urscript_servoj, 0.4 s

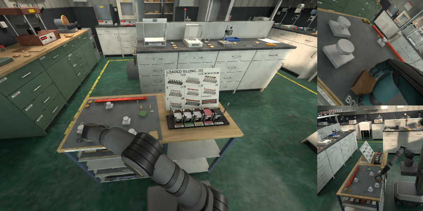R joints -59 45 -6 74 -37 44 76, 452 424 27, 0 0 -100, 100 4 0, 45, tips 13 10 104, 18 68 105, 3 69 105. Torso joints 372. Base. Camera 23 151 631, 74 -8 -67, -10 -99 0
servoj([-1.0256, 0.7839, -0.1077, 1.2893, -0.6401, 0.7601, 1.3228])
rq_move(112)
set_thumb([0.013, 0.010, 0.104])
set_index([0.018, 0.068, 0.105])
set_middle([0.003, 0.069, 0.105])
set_torso([0.372])
set_base([0.000, 0.000, 0.0000])

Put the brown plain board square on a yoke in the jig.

servoj([-0.9254, 0.5265, -0.1054, 1.5057, -0.6126, 0.7331, 1.1856])
rq_move(160)
set_thumb([0.014, 0.025, 0.102])
set_index([0.018, 0.058, 0.104])
set_middle([0.003, 0.062, 0.104])
set_base([0.000, 0.000, 0.0001])
